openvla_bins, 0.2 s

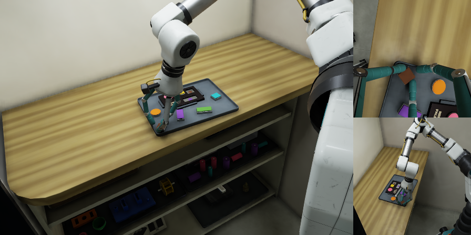R -58 20 891, -23 70 68, -17 -71 68, 25, tips 0 -21 199, 13 8 198, -17 11 199. Base. Camera 577, -8 -79 -61

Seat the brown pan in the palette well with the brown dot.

128 122 124 128 128 128 15 128 128 128 128 128 128 128 128 128 128 128 128
